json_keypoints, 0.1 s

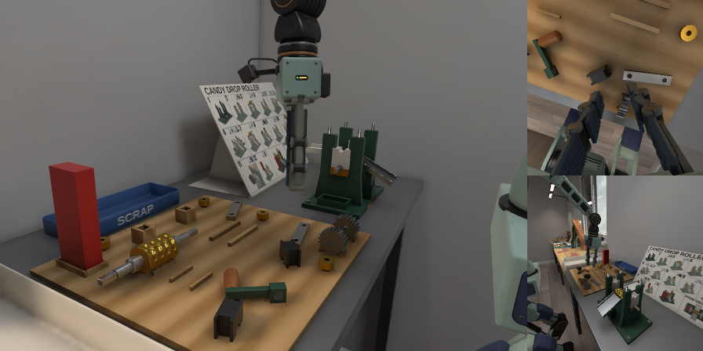R 392 4 142, -9 11 -99, 53 -83 -15, 36. Base. Camera 150 548 312, 47 -84 -28, -87 -49 3
{"arm": {"points": [403.2, -10.3, 260.9, 377.0, 27.0, 146.4, 406.9, -20.0, 138.1]}, "base": [0.0, 0.0, 0.000]}

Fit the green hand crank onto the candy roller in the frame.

{"arm": {"points": [409.3, 17.4, 249.7, 375.4, 49.8, 135.7, 419.2, 15.5, 126.8]}, "base": [-0.2, -0.1, 0.000]}
